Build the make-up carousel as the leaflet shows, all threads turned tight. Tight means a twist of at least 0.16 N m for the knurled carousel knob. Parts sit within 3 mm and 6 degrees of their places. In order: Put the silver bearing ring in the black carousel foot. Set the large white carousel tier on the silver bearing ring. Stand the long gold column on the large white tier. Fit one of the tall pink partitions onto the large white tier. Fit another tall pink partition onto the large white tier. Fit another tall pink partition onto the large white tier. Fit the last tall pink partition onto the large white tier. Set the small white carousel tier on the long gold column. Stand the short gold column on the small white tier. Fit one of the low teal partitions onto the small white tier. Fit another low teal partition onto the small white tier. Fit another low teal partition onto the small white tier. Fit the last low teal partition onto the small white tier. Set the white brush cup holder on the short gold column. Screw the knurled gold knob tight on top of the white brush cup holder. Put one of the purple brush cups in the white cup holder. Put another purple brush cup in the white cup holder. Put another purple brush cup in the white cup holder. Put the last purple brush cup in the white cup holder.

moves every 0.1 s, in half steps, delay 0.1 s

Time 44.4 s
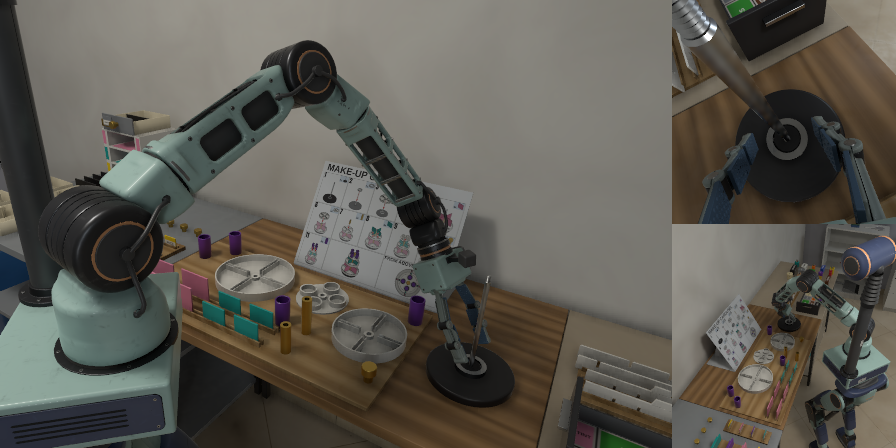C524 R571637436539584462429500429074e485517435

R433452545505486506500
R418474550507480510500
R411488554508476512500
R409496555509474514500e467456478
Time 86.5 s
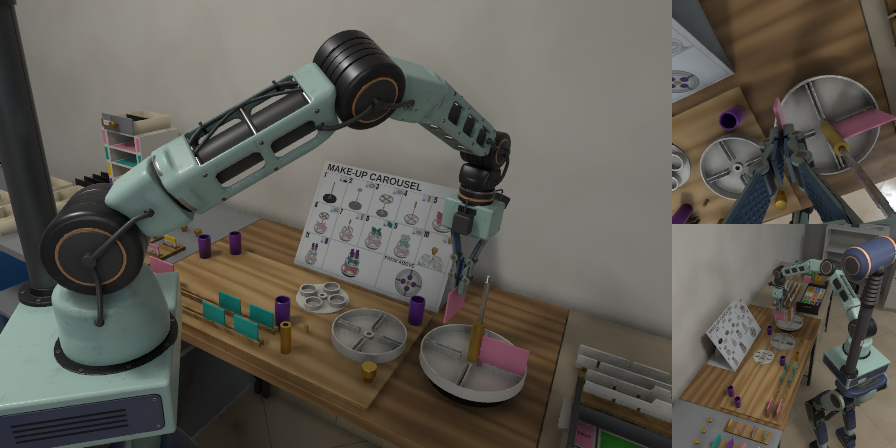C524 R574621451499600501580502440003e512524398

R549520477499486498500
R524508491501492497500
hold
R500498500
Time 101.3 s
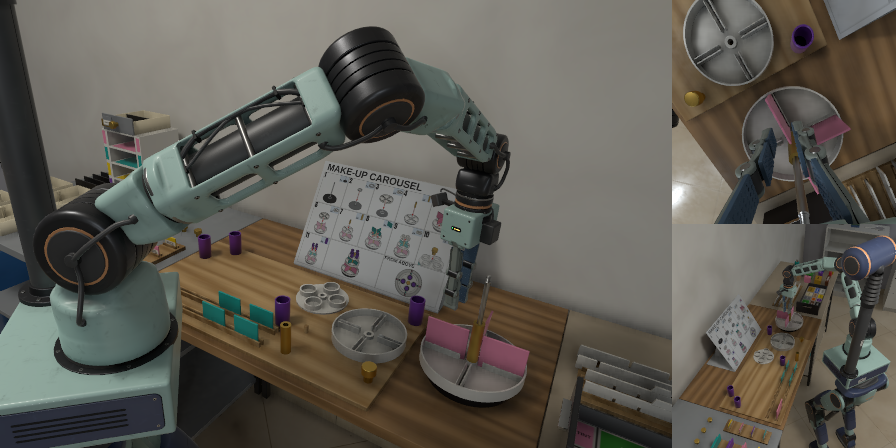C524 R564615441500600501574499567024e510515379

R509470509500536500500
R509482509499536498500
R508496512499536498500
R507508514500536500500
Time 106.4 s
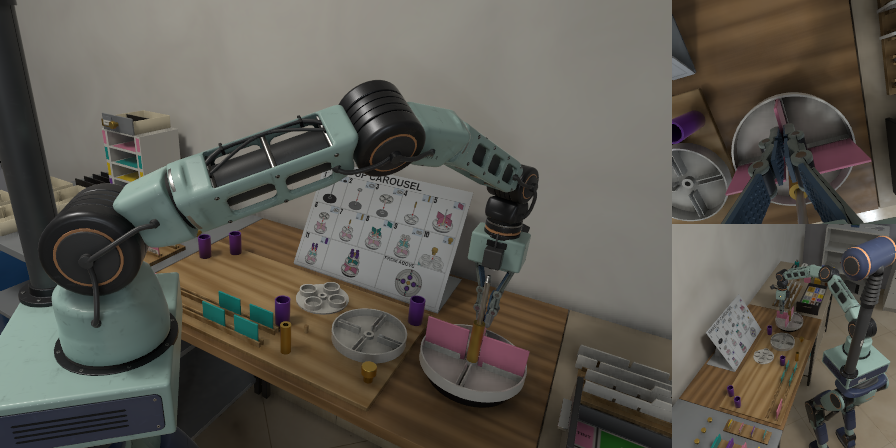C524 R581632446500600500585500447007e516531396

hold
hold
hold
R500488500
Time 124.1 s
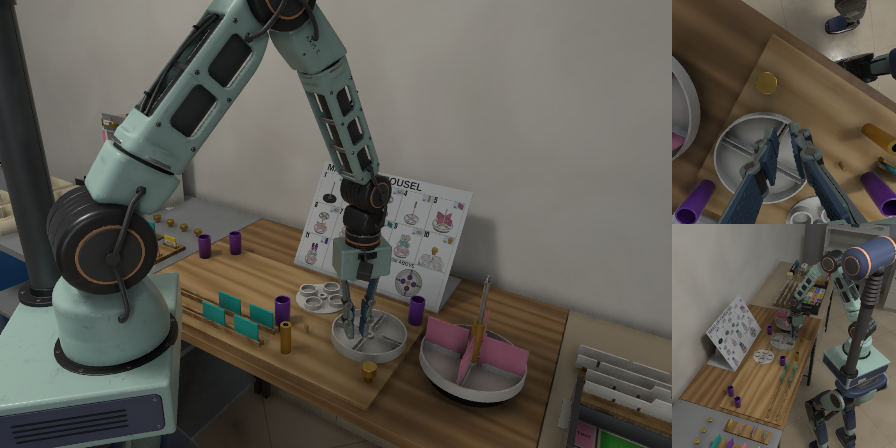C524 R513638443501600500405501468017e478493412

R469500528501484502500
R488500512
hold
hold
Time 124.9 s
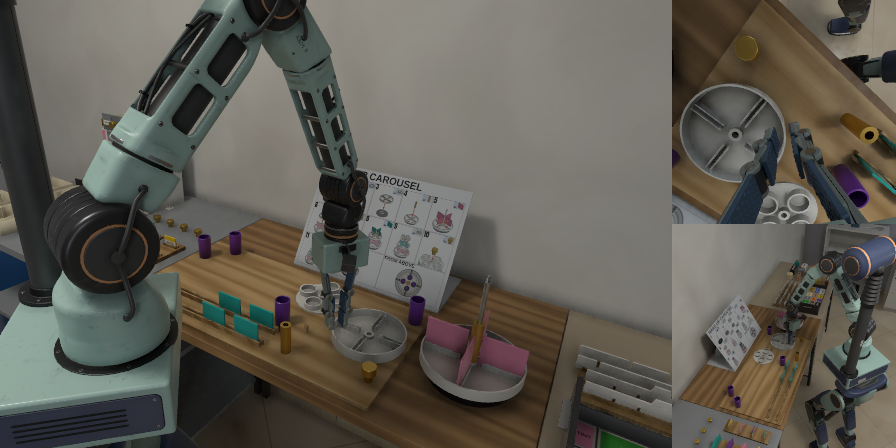C524 R507638448500600500409500459017e477493414

hold
hold
hold
hold
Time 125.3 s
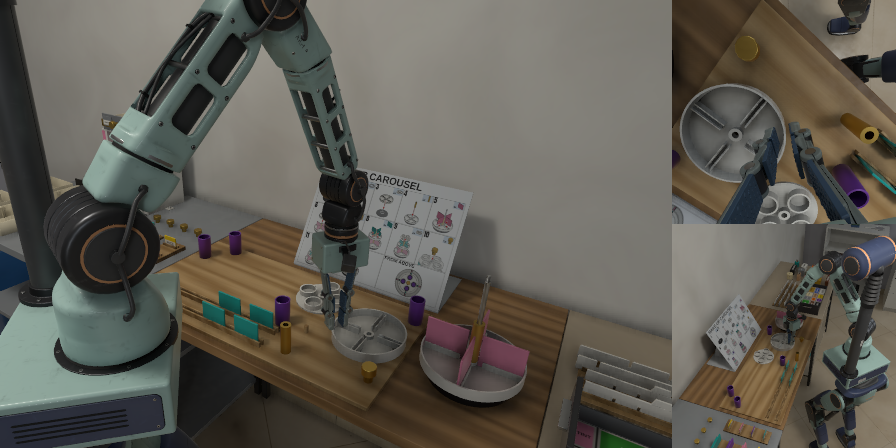C524 R507638448500600500409500459017e477493414

hold
hold
R502526499
R502552499
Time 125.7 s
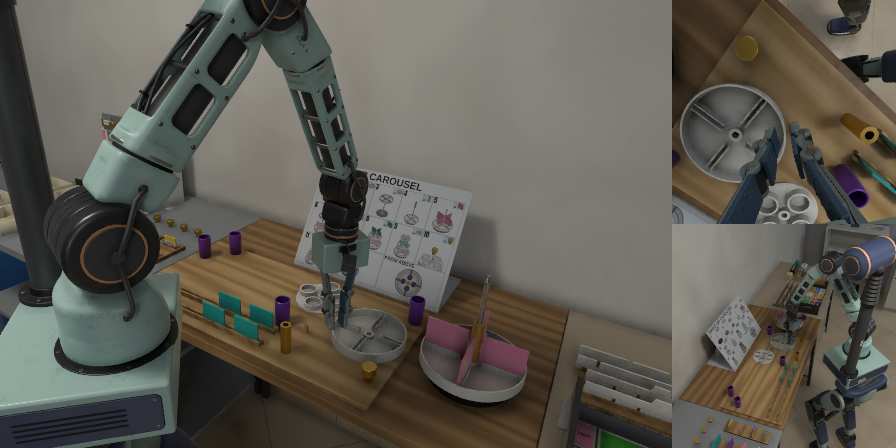C524 R508638448500600500409500459017e478494415

R502560499
R501548502
R500526500
hold
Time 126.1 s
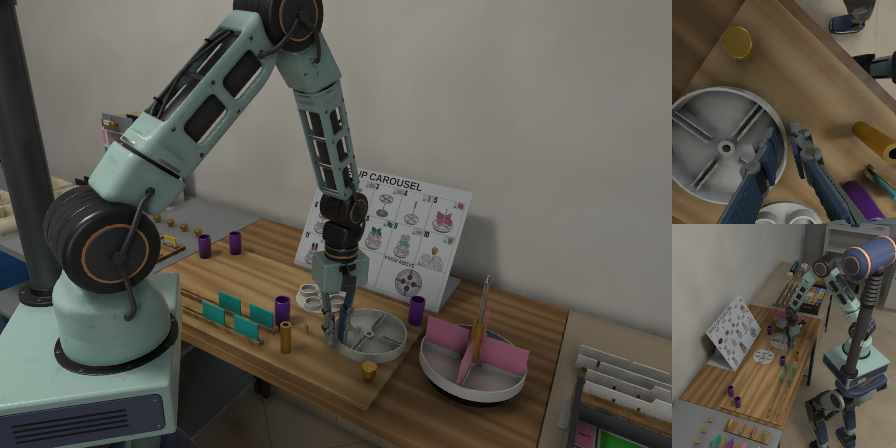C524 R508650448500600500409500459017e483501420

R500500500
hold
hold
hold
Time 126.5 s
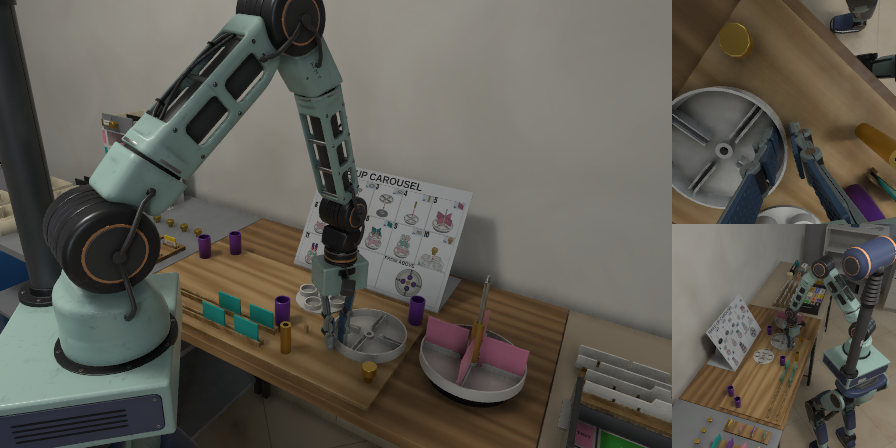C524 R508650448500600500409500459017e483501420

R500500500500500500483
hold
hold
hold
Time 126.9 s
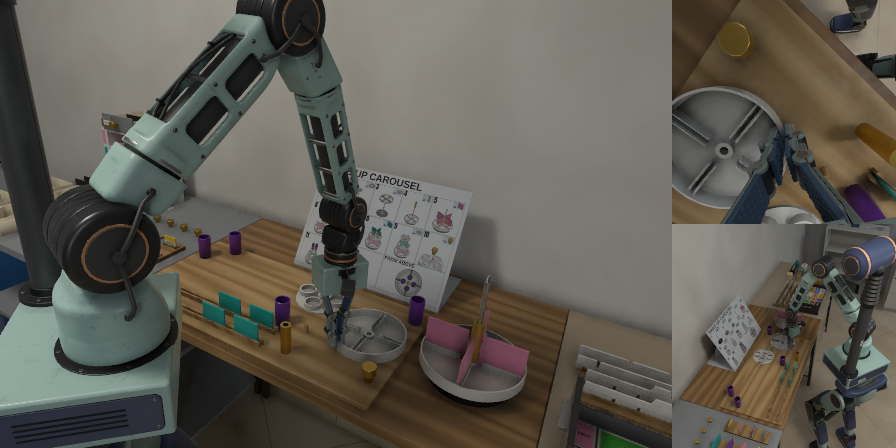C524 R508650448500600500409500459004e483501420

hold
hold
R500496500
R502476499
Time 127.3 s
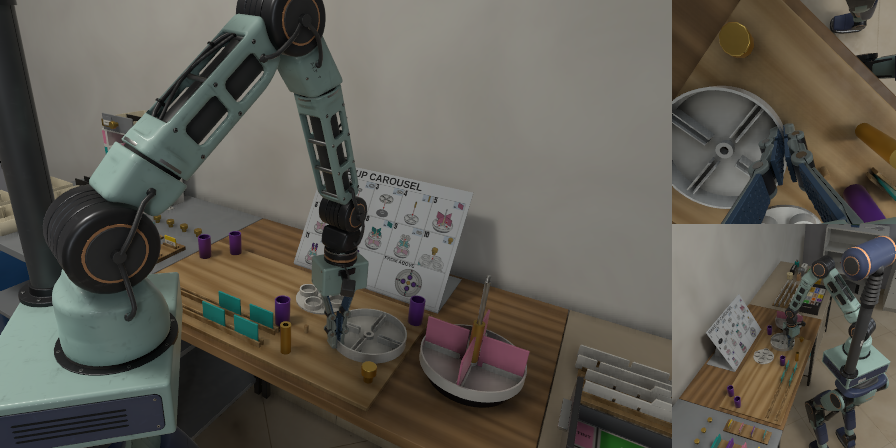C524 R508650448500600500409500459003e482501420

R504448500
R514422502
R524406504
R531400505
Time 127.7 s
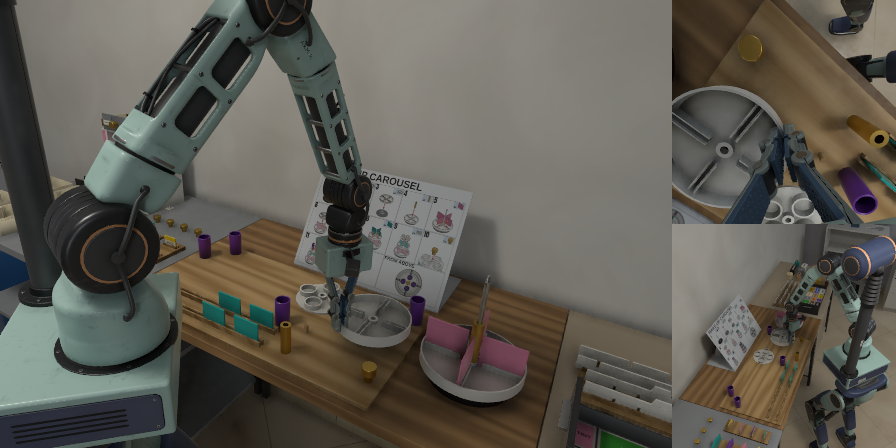C524 R511635448500600500409500459003e476492412

R533400504
R533400504
R537402502e476476465
R546408498e488484470
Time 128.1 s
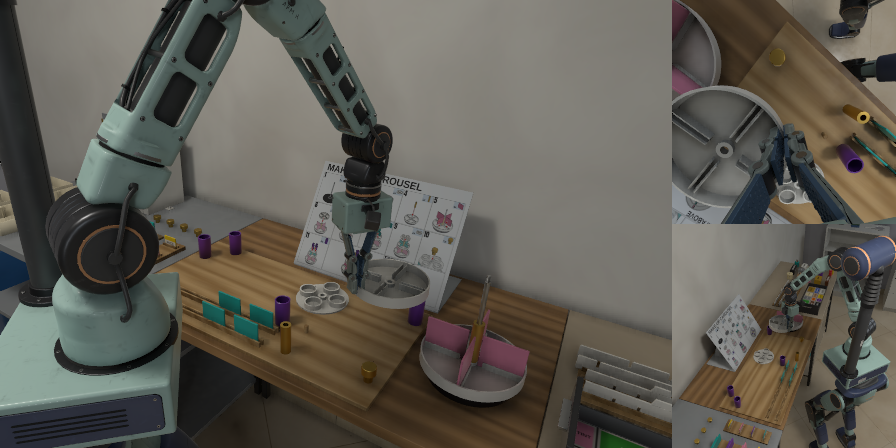C524 R518613449500600500409500459003e470485404

R560414491499502498500
R571428482
R579440475500500500500
R586454467
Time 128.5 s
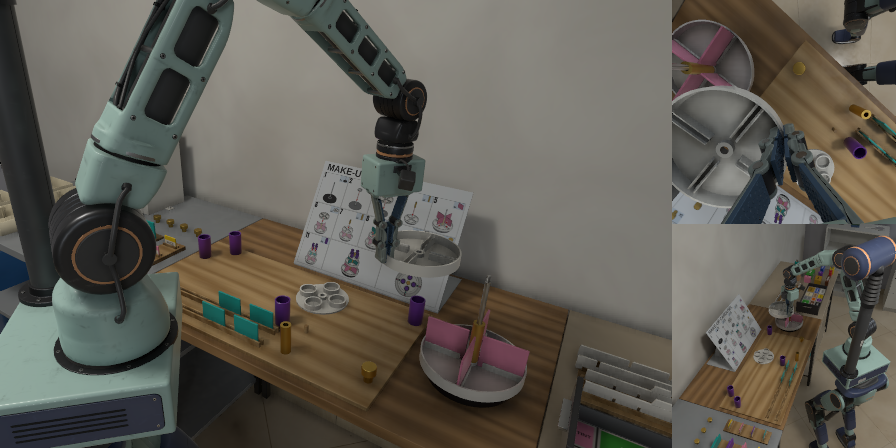C524 R533596446499600500408499460003e471485400

R589464464
R590476457
R591484450
R589496444
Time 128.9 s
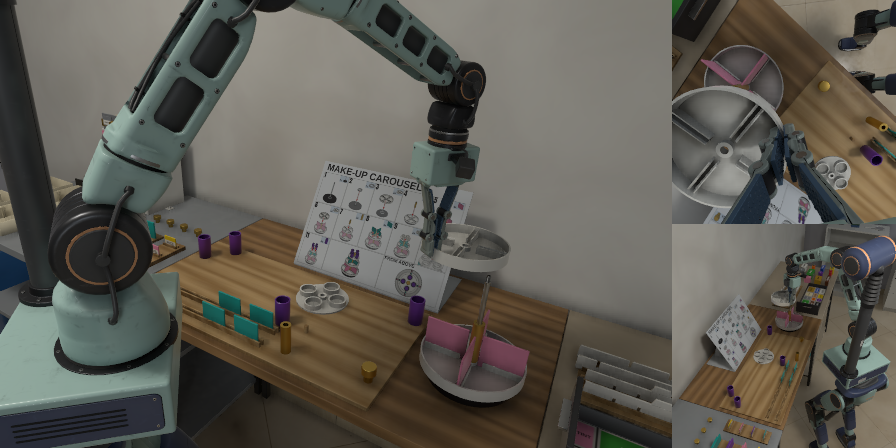C524 R553590437499600500409499460003e481490398

R587502441
R584506440
R581506443
R567506455
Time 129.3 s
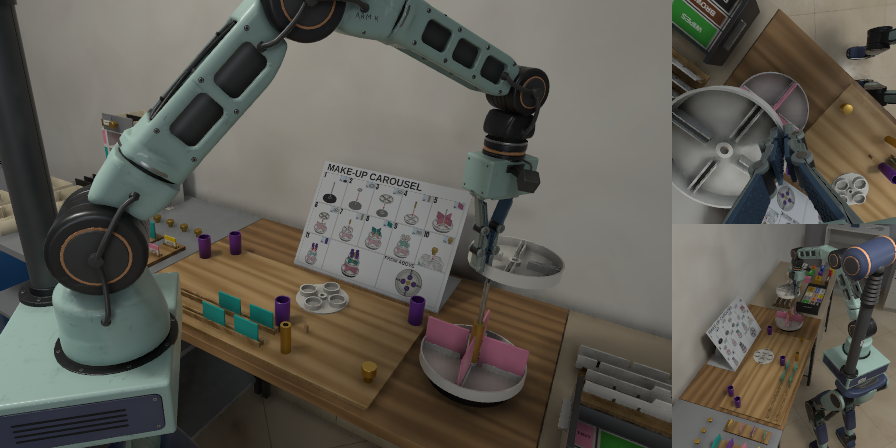C524 R572591424499600500409499459003e492498396

R547504469
R523500482
hold
hold
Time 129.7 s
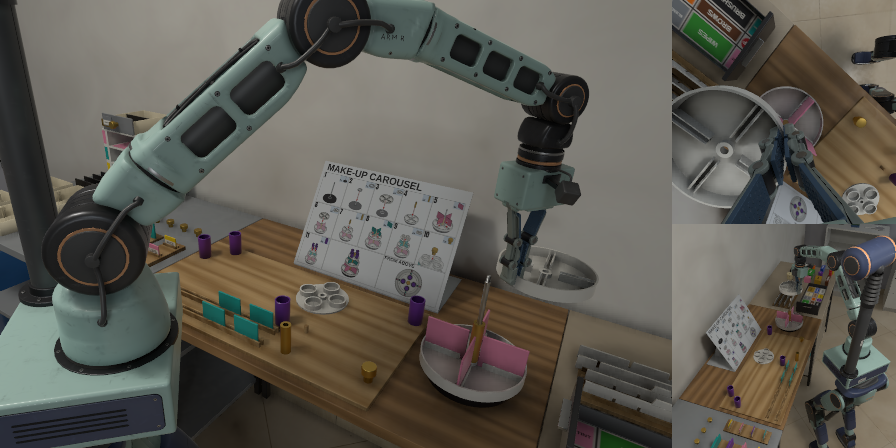C524 R578592419499600500409500459003e497501395

hold
R477502509
R454502515
R434500520
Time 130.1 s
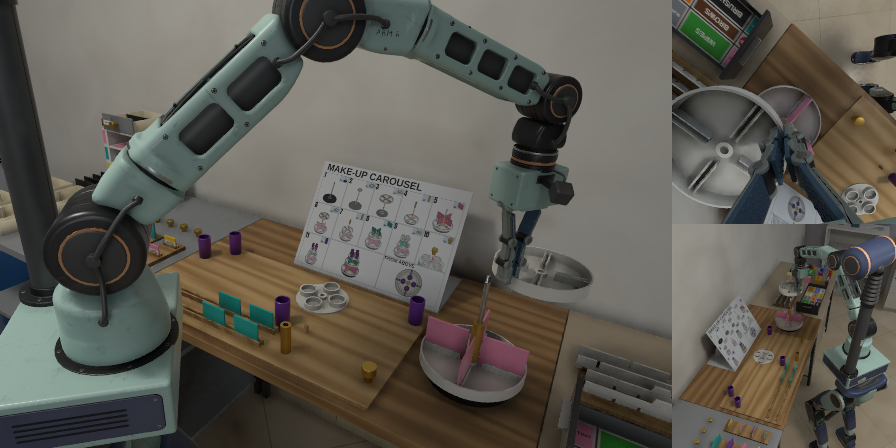C524 R573592421500600500409500460003e493498395

R426500522
R428502521502498499500
R442504517
R463510511500500500500
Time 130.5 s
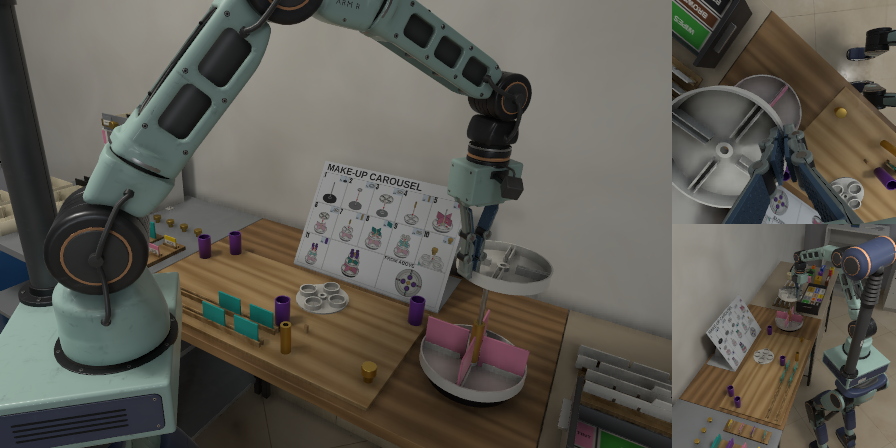C524 R558593425501600501409501459003e482490395

R487518504
R498522501
R500522500e511506495
R501522502
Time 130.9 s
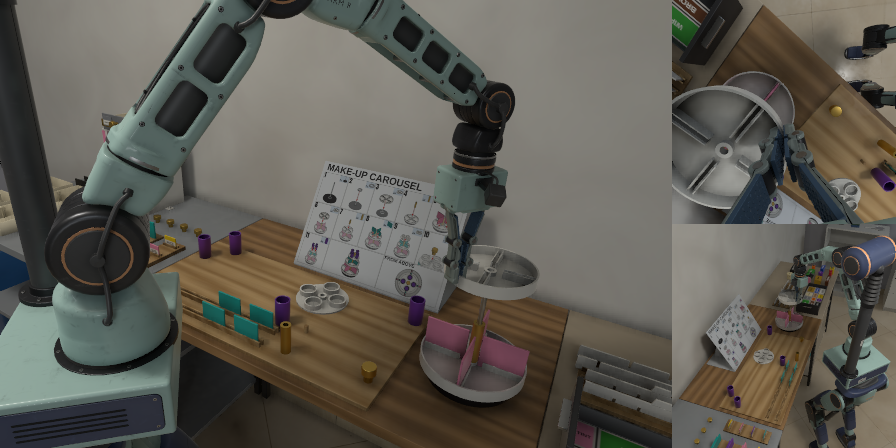C524 R556597426501600500409501459003e483490395

R500520500
R500510500
hold
hold
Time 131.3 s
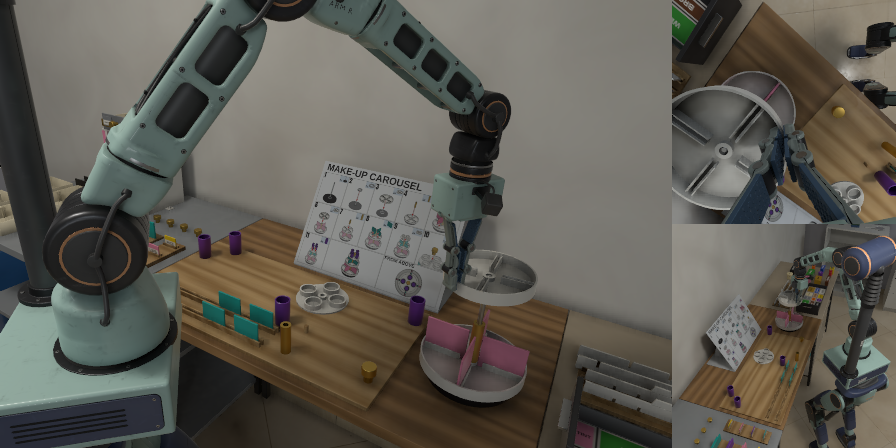C524 R556600425501600500409502459003e483490395

R501496502
R501490502
R503492501
hold
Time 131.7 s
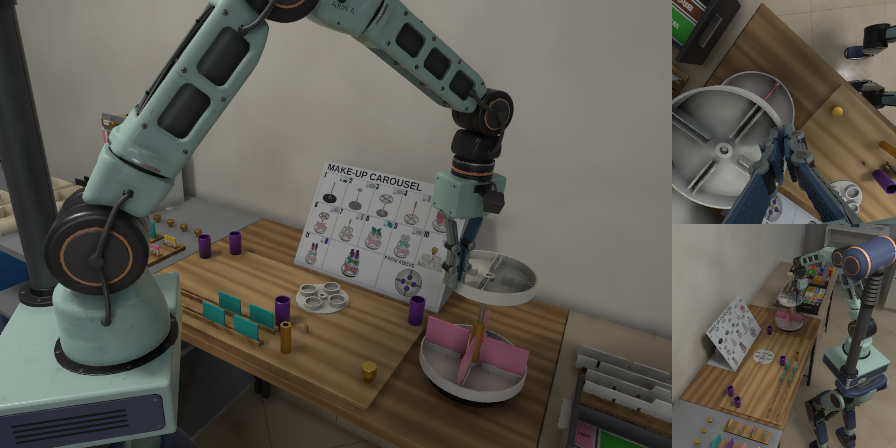C524 R556599426500600500409500459003e483490395

R503504501
R503512501
hold
hold
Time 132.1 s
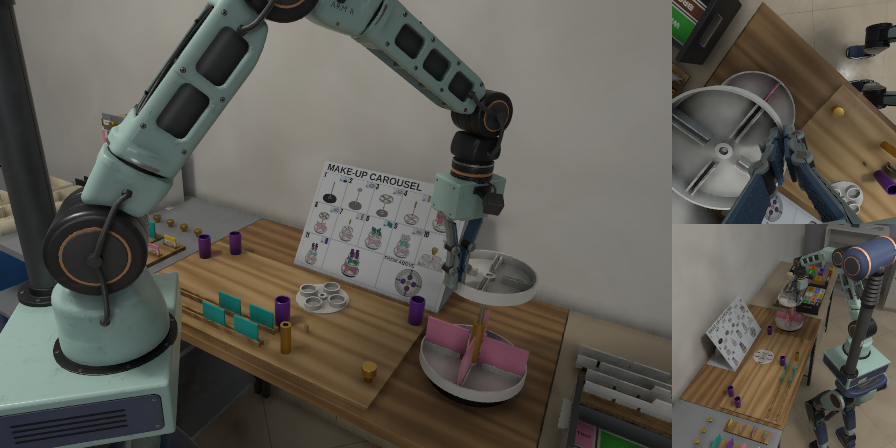C524 R556599425501600500409501459003e483490395

hold
R504498503
R504490503
R501492502
R499496503
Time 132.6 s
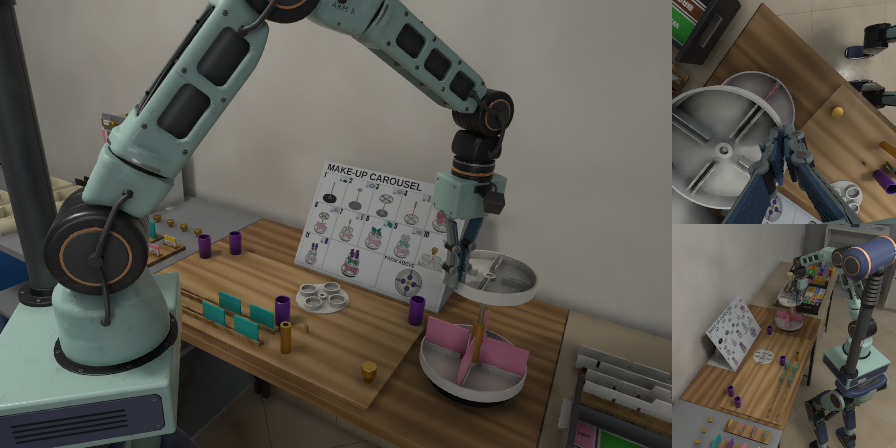C524 R556599426500600500409500459003e484491395

R496504502
R498512501
hold
hold
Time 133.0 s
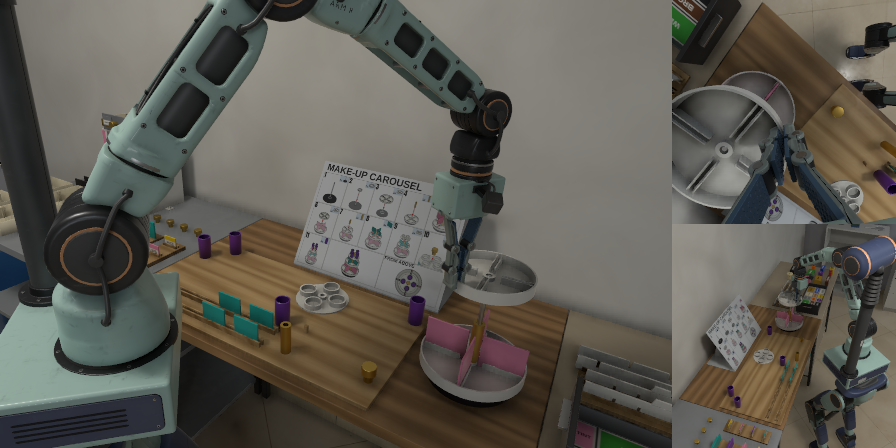C524 R556599426502600500409502460003e483490395

hold
R501498502
R500492500
R500492500
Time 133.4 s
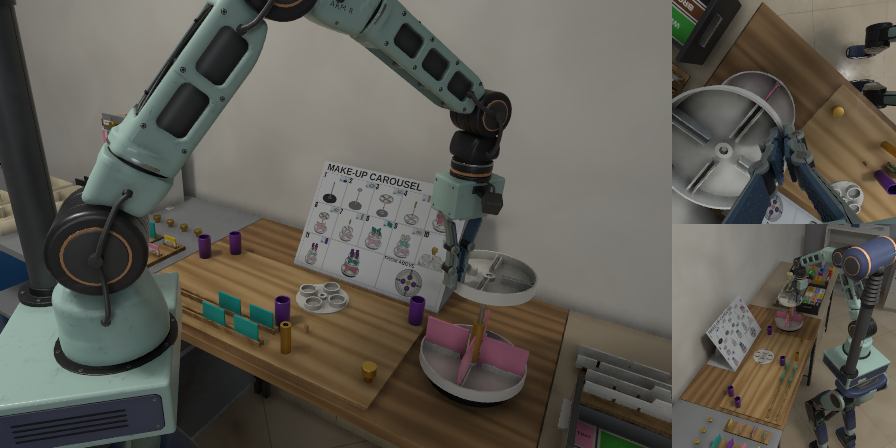C524 R556599426500600500409500459003e483490395

R502496499
R504504498
R502512499
hold
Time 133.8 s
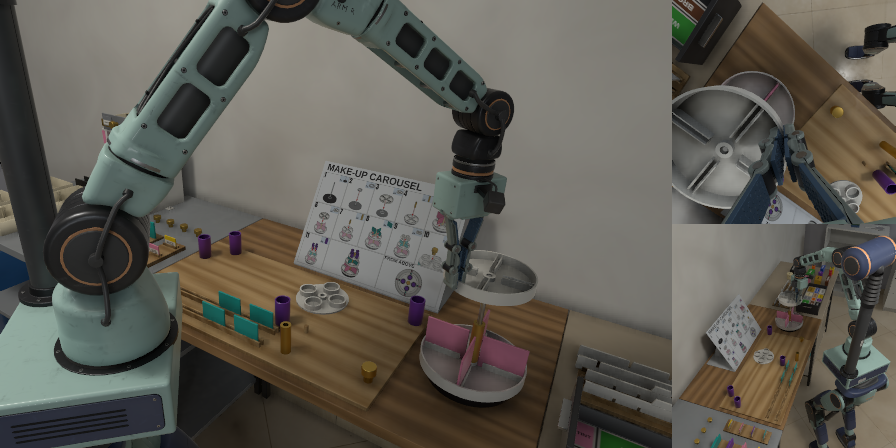C524 R556599425501600501409501459003e483490395

R502506499
hold
hold
R500498500
R500490500
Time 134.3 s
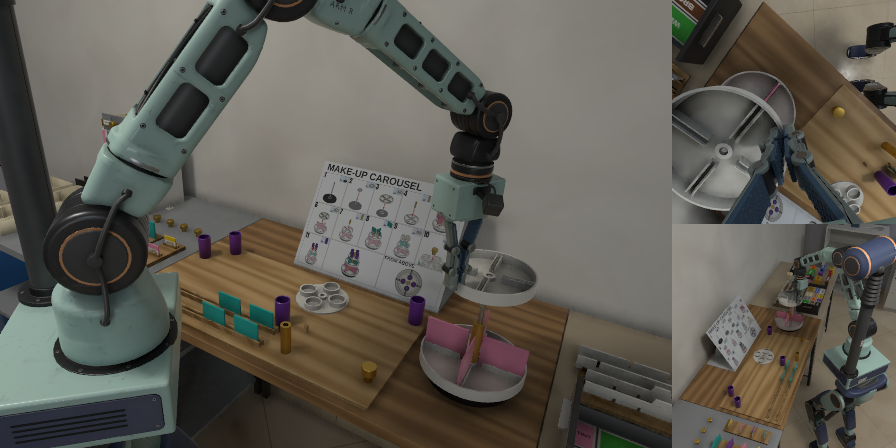C524 R556599425501600501409501459003e483490395

R501492502
R502496504
R502506504
R502512504
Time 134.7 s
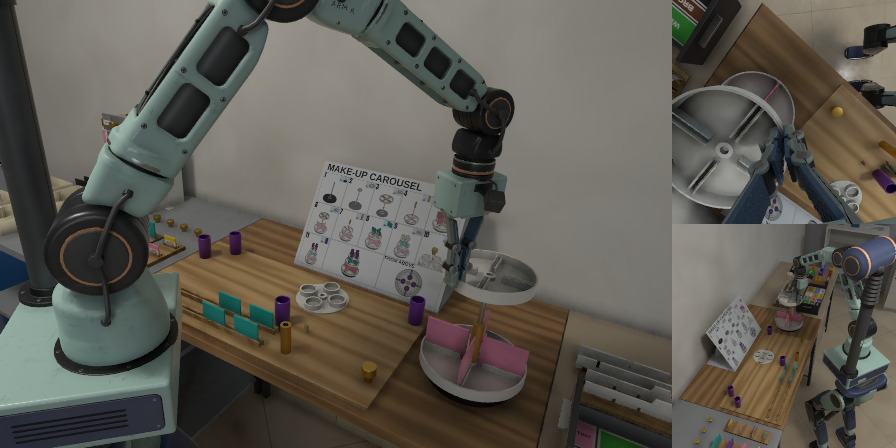C524 R556598426500600500409500459003e483491395

R501510502
hold
hold
R502498504
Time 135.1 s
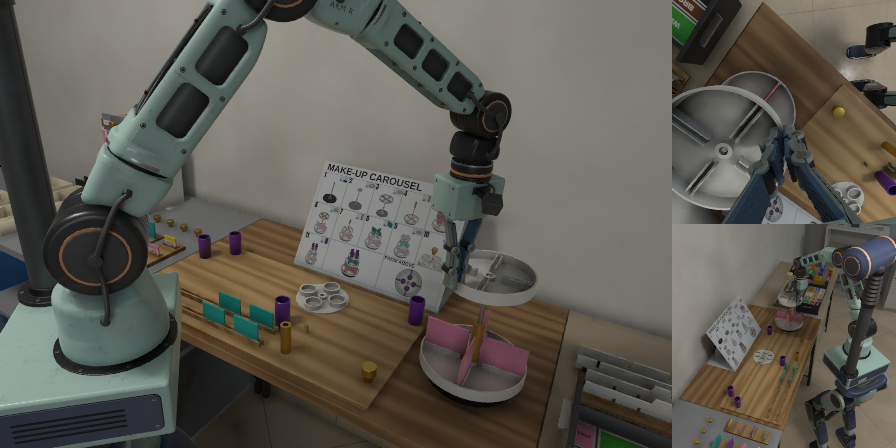C524 R556599426501600500409501459003e483490395

R502490504
R500492500
R497496499
R497504499
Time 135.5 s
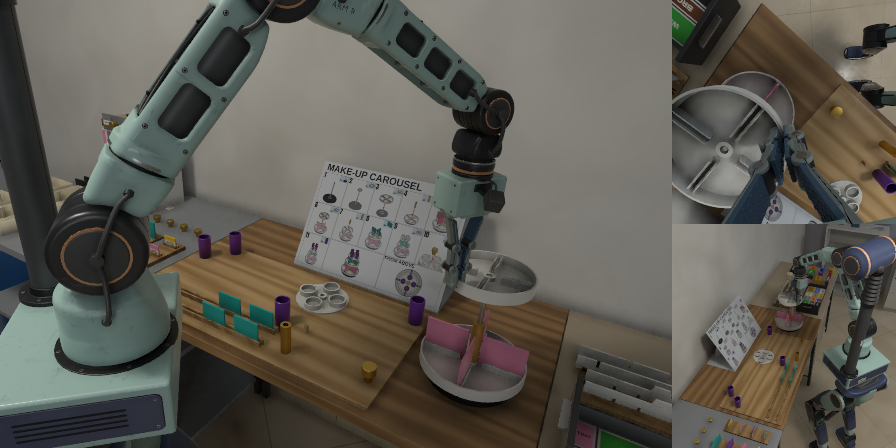C524 R556598426500600500409500459003e483490395

R500512500
hold
R500506500
hold
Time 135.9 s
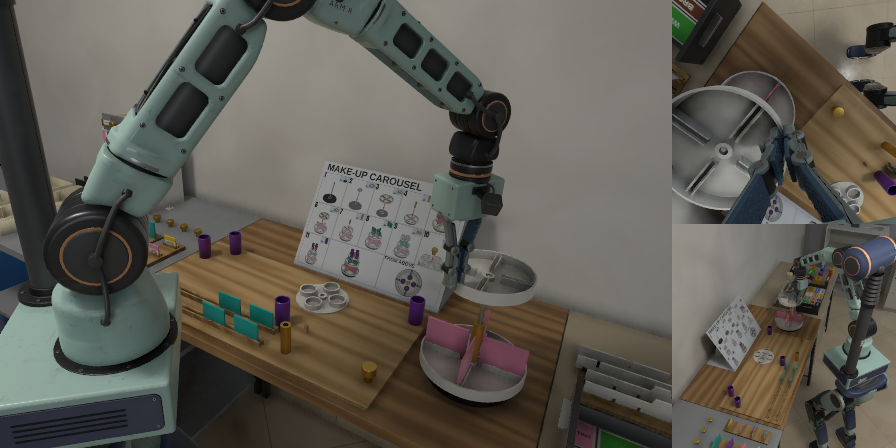C524 R556599426501600500409502459003e483490395

hold
R500498500
R500490500
R503492501
R504496500
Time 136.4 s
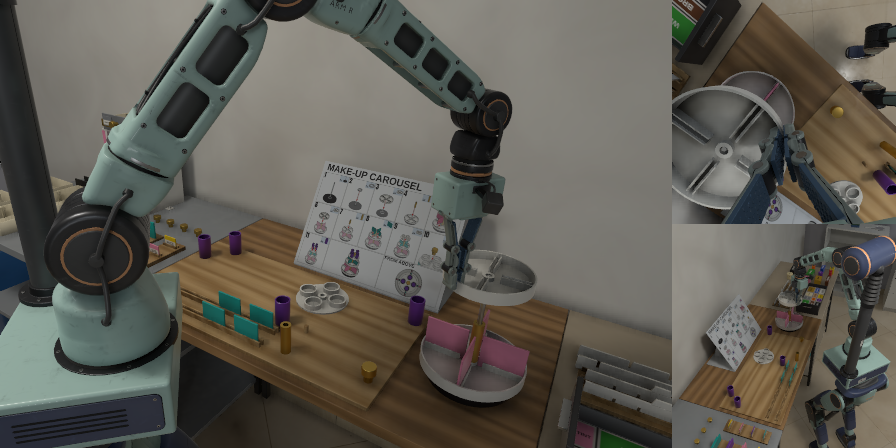C524 R556598426500600500409500459003e483490395

R504506500
R503512501
hold
R503506501
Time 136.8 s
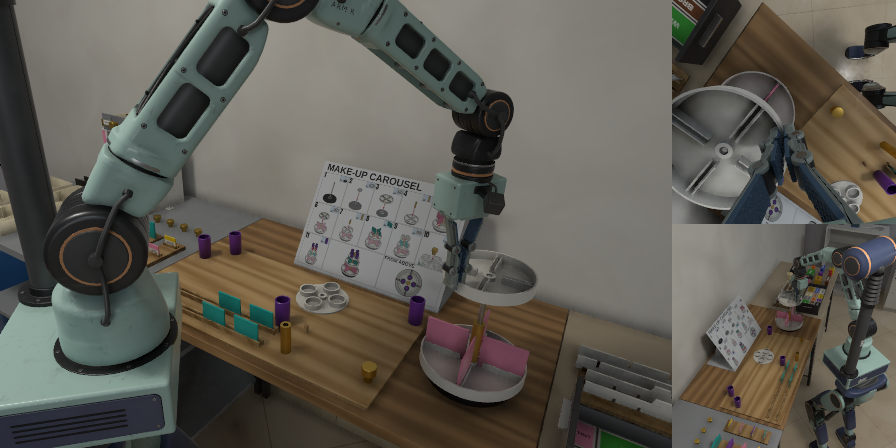C524 R556599425501600500409501459003e483490395

hold
hold
R503498501
R503490501
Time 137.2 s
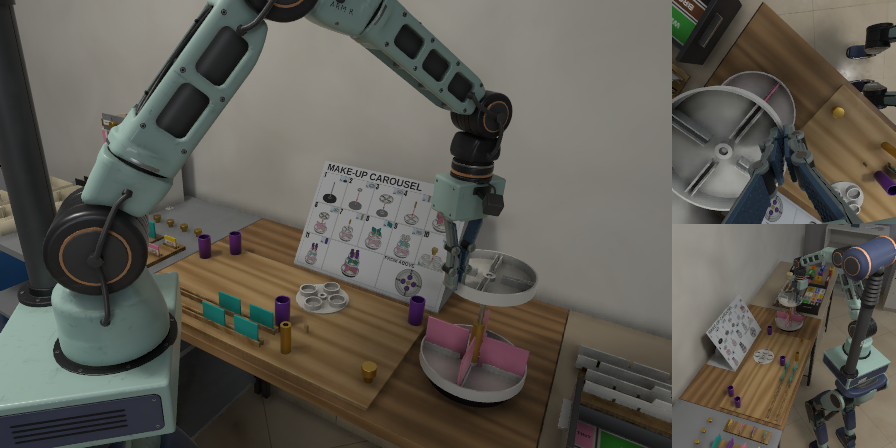C524 R556599425501600500409501459003e483490395

R501492502
R497496504
R497504504
R499512503
